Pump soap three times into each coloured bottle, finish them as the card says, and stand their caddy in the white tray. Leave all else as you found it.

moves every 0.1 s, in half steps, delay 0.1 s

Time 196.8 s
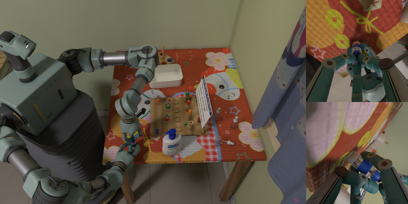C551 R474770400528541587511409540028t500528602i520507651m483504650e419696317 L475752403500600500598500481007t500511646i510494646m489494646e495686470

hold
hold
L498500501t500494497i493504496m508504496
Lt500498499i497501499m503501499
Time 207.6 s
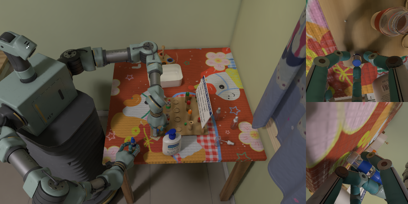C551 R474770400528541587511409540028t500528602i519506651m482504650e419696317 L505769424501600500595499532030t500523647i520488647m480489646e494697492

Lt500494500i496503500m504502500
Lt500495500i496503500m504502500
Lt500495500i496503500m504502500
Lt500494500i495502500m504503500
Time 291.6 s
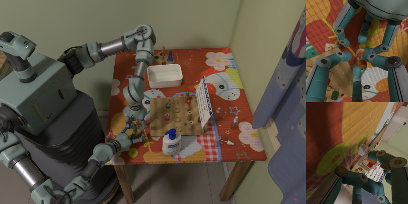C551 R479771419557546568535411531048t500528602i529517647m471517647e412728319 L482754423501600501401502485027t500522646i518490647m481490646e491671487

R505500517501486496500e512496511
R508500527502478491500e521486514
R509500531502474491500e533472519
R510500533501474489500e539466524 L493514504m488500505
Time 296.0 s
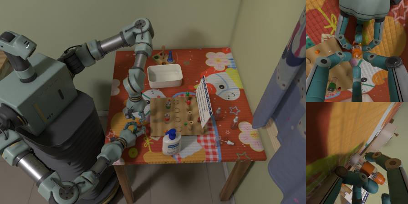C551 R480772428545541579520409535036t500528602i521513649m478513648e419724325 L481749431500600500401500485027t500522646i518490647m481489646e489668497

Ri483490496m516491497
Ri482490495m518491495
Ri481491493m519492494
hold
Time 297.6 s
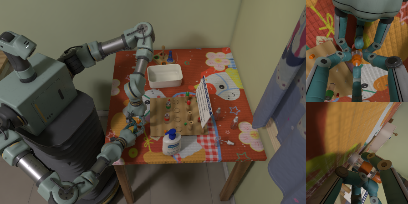C551 R480771428545540580519408535030t500528602i518508652m481508651e419724324 L481757431500600500401500485027t500522646i518490647m481489646e490673495

L498498499
Lt500496500i496502500m503502500
Lt500495500m504502500
L499498498498498499500i495503500m504502500
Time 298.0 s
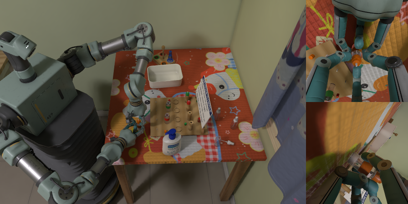C551 R480771428545540580519408535030t500528602i518508652m481508651e419724324 L481757431500600500401500485024t500520646i517490647m482489646e490673495

Lt500495500i495503500m504502500
Lt500495500i495503500m504503500
L498498501500500500500i500500499m499500500
L498500501500502500500t500496498i493504496m507504497
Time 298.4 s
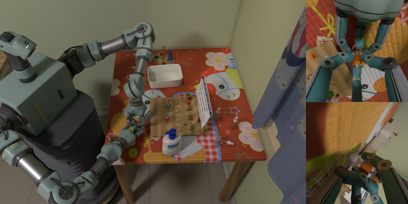C551 R480771428545540580519408535030t500528602i518508652m481508651e419724324 L481757430500600499401500485017t500516647i514492648m484491647e490673496

L498502501500514500500t500491494i486508491m514508492
L498504501500526500500t500487492i480512488m520511488
L498506501502534499500e501492489
L498506501502536499500i482510489
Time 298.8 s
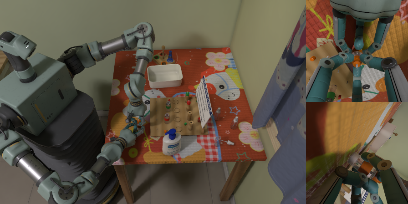C551 R480771428545540580519408535030t500528602i518508652m481508651e419724324 L481758430500600499400500491014t500514646i513493646m485492646e490673496

L498508499500538500500m519508490
L498510501500538500500m519506490
L498508501500540500500i484511490
L498508501500540500500
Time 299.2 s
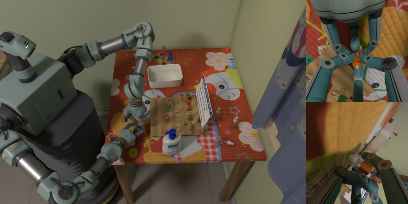C551 R480771428545540580519408535030t500528602i519508652m481508651e419724325 L481758430501600499401501513014t500514645i511492645m484495646e490672495

L498508501500540500500m521504490
L499508502500538500500i487513491m522503490
L499508502500538500500
L499508502502540499500
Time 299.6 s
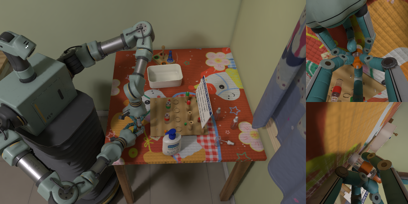C551 R480771429545540580519408535030t500528602i519509652m481508651e419724325 L481758430501600499406501535014t500514645i509491645m483494646e490671494

R496502499 L501508502502540501500i489514491m523503489
L499508502502540501500
L499506502500540500500
L499506502500540500500t499488494i489515492
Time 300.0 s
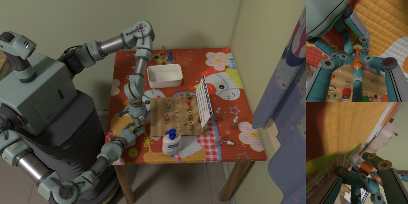C551 R480771429546540579519408535030t500528602i519510652m482506651e419724325 L481758430500600500418500557014t500514645i509491645m484493646e490670493

L501506502500540500500
L500506500500540500500
L500506500500540500500
L498506501500540500500
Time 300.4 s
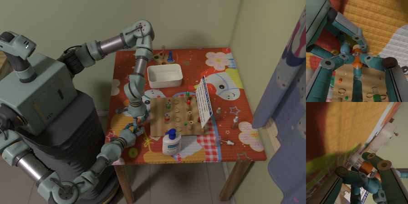C551 R480771428546540579519408535029t500528602i519509652m482505651e419724325 L481758430500600500433501574014t500515645i510492645m484493646e490669493

L498506501500540500500t499487494i490515492m523503489
L498508501500538500500
L500506500500528500500
hold
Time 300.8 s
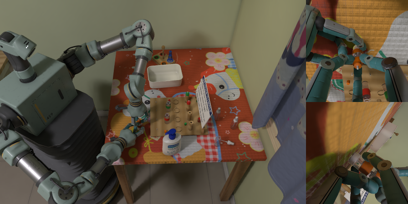C551 R480771428546540579519408535029t500528602i519510653m482504650e419724324 L481758431500600500448501586014t500515645i509492645m484493646e489668493

Lt499487494i491517492m524502489
hold
Lt499487494
Lt499487494i492518492
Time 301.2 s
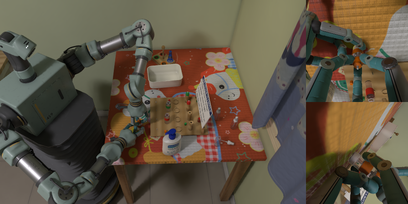C551 R480771428546540579519408535029t500528602i519510653m482504650e419725324 L481758431500600500454500589014t500515646i510492645m484493646e489668493

Lt499487494m524501489
L500504500t499493497i494507496m511503495
L500498500500500500500t500499500i499500500m500500501
L502494501t500501500i501499500m499499500
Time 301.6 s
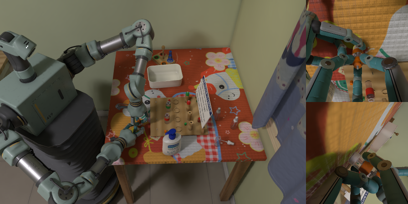C551 R480771428546540579519408535029t500528602i520510653m482504650e419725324 L481758431500600500454500589014t500515646i510492645m484493646e489668493

Lt500502500i503500500m499498500
L501488502
L498470501
R496502501 L501454498499496498500m501500500
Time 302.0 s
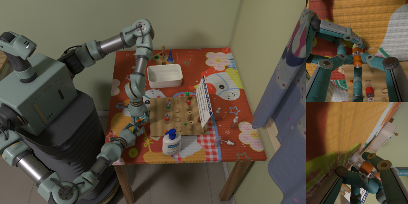C551 R480771428546540579519408535029t500528602i519509652m482505651e419724324 L482757431500600500454500589020t500518646i512489646m482492646e489667494

L509444495500488500500
L533456492500472500500t500501500i502500500m501500500e492478500
L569482485500450500500i504500500m500499500e502496491
L602510479500438500500t500502501i504500501
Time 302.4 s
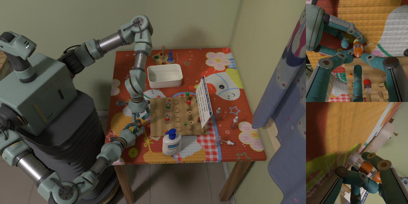C551 R480771428545540580519408535029t500528602i519508652m482505651e419724324 L484750430500600499448501585019t500518646i513490645m483492646e487663495

L620532476500436500500m500498501
L622544475500438500500i502500501
L612550476500436500500m500499500
L587548482499442498500
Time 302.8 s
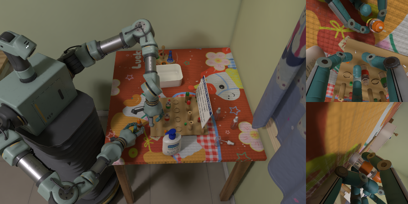C551 R480771428545540580519408535029t500528602i519508652m482505651e419724324 L505755426500600500418500558023t500520647i517490646m483490647e491670489

L557542487499458498500
L527530494499476498500
hold
L502504499499496498500
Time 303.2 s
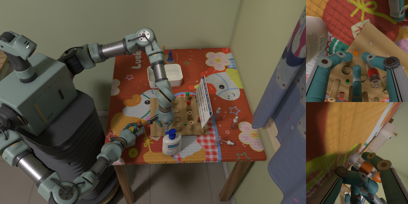C551 R480771428545540580519408535029t500528602i519508652m482505651e419724324 L515762424500600500407500538023t500520647i517490647m483490646e492674485

hold
hold
hold
L498516499
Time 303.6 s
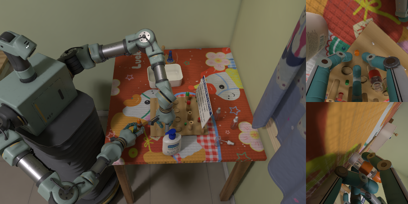C551 R480771428545540580519408535029t500528602i519508652m482505651e419724324 L515763424500600499407500536023t500520647i517490647m483490646e493675485

L498534499502502499500
L496544499
L498538499
L496524499
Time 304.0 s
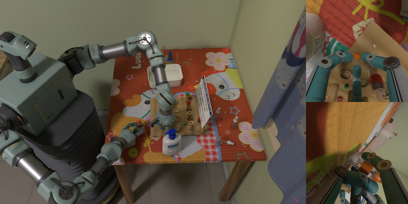C551 R480771428545540580519408535029t500528602i519508652m482505651e419724324 L515768424500600500407500537023t500520647i517490647m483490646e494678483

hold
hold
hold
hold
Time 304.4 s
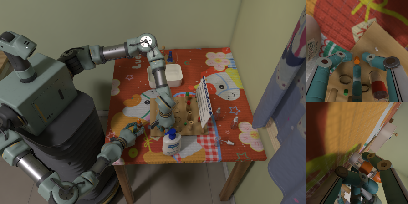C551 R480771428545540580519408535029t500528602i519508652m482505651e419724324 L515770424500600500407500537023t500520647i517490647m483490646e494679483

Lt500496500i497502500m503502500
Lt500495500i496502500m504502500
Lt500495500
Lt500494500i496502500m504502500
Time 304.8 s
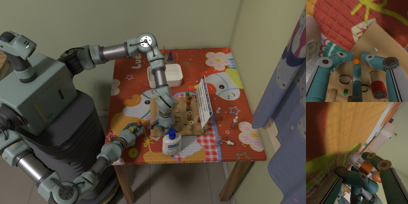C551 R480771428545540580519408535029t500528602i519508652m482505651e419724324 L515770424500600500407500537019t500517647i515491647m485491646e494679483

Lt500494500i496502500m504502500
Lt500494499i496503500m504502500
Lt500494499i495503500m504502500
Lt500497498i497502498m502502498
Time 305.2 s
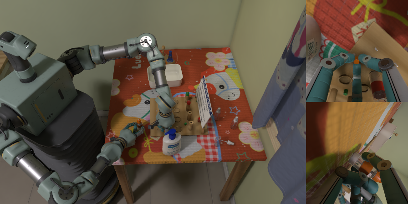C551 R480771428545540580519408535029t500528602i519508652m482505651e419724325 L515770424500600500407500537009t500512647i511494647m488493647e494679483

Lt500494497i493503496m507504496
Lt500491495i489505493m511507493
Li489506493
hold
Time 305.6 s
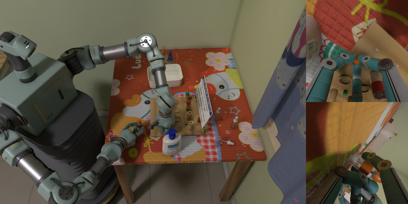C551 R480771428545540580519408535029t500528602i519508652m482505651e419724325 L515770424500600500407500537008t500511647i510494646m489494646e494679483

Li490506494m511506494
hold
hold
hold
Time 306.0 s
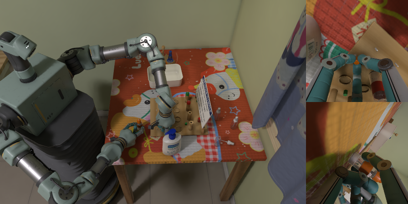C551 R480771428545540580519408535029t500528602i519508652m482505651e419724324 L515770424500600500407500537007t500510646i510494646m489494646e494679483

L498494501
L496478501
L488456502
L462434507
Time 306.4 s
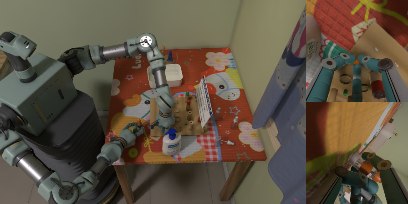C551 R480771428545540580519408535029t500528602i519508652m482505651e419724324 L515769424500600500407500537007t500510646i510494646m489494646e493678484

L431420513
L399416520
L382416523e475438541
L374424526
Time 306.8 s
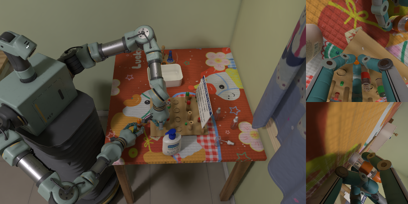C551 R480771428545540580519408535029t500528602i519508652m482505651e419724324 L503756426501600500407501537007t500510646i510494646m489494646e490668491

L380436526
L404462521
L433486514i491505495
L462500507
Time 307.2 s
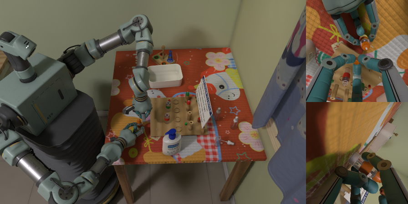C551 R480771428545540580519408535029t500528602i519508652m482505651e419724324 L486747430501600500407501537007t500510646i510494646m489494646e487662495

hold
hold
hold
hold
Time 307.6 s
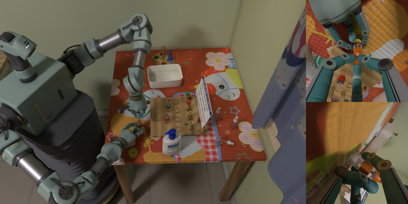C551 R480771428545540580519408535029t500528602i519508652m482505651e419724324 L482747431501600500407501537007t500510646i510494646m489494646e487662496

hold
L496506501
L494514502
L494516502
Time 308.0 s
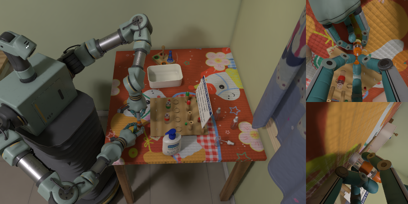C551 R480771428545540580519408535029t500528602i519508652m482505651e419724324 L482748431500600500407500537007t500510646i510494646m489494646e487663496

L496512501
L498510501
L498508499i490504495m512506493
L498508499
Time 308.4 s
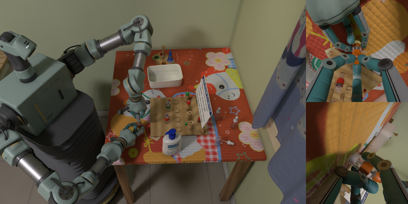C551 R480771428545540580519408535029t500528602i519508652m482505651e419724324 L481750431500600500407500537007t500510646i510494646m489494646e488664495

L498506499
hold
L498504501
hold
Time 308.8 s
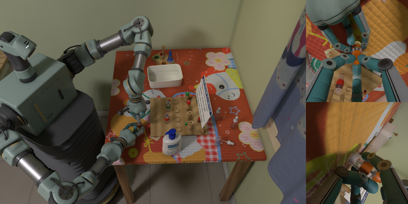C551 R480771428545540580519408535029t500528602i519508652m482505651e419724325 L481752431500600500407500537007t500510646i510494646m489494646e488665495

hold
hold
hold
L498500501t500496498i495503498m506503497
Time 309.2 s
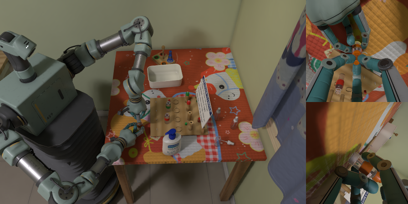C551 R480771428545540580519408535029t500528602i519508652m482505651e419724325 L481752431501600500407500537007t500510646i510494646m489494646e488665495

Lt500501500i499500500m501500500
Lt500502500i501499500m499499500
Lt500503500i502498500m498499500
Lt500503500i503498500m497498500
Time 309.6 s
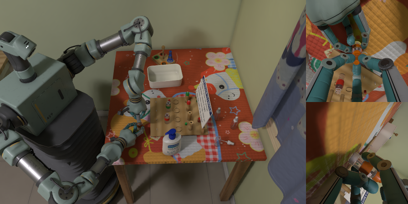C551 R480771428545540580519408535029t500528602i519508652m482505651e419724325 L481752431500600500407500537010t500512647i511493646m488493646e488665495

Lt500506500i504498500m495497500
L498494499m497498500
L498492501
L500488500
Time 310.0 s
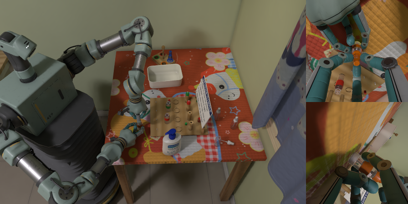C551 R480771428545540580519408535029t500528602i519508652m482505651e419724324 L481752431500600500407500537019t500518647i515491646m484491646e488665495

L500486500i501500500
L499478498
L498472499
hold
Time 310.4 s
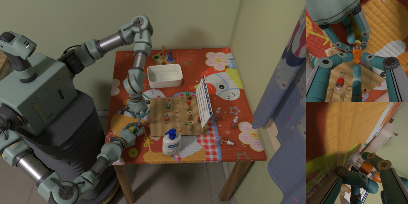C551 R480771428545540580519408535029t500528602i519508652m482505651e419724324 L482749431500600500407500537020t500518647i516491646m484491646e487663496

L498486501
hold
hold
hold
